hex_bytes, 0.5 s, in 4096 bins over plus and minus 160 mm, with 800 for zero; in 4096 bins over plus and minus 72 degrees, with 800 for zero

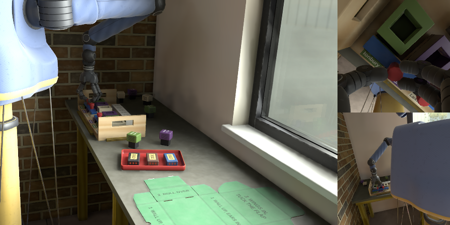R -427 586 2126, 0 100 0, 90 0 -43, 15, tips 0 -20 158, 15 18 159, -15 17 159. Base. Camera 1518, 2 28 96, 100 -6 0

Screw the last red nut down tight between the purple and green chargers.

81B80380B7FC807DC5FEB8007C082B800836815800826811800800800
